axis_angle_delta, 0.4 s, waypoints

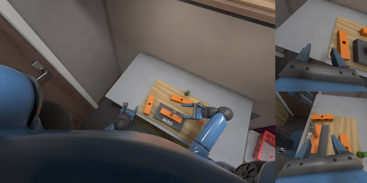R 400 -208 152, 9 74 -66, 99 1 14, 68. L 363 133 86, 79 -6 -62, -8 -100 0, 67. Base. Camera 92 16 899, 44 12 -89, 26 -96 0

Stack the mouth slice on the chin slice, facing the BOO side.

right position: 3.8 -2.4 -4.1; rotation: -0.41 -0.29 0.87 25.7
left position: 0.0 0.0 0.0
base: 0.0 0.0 0.0
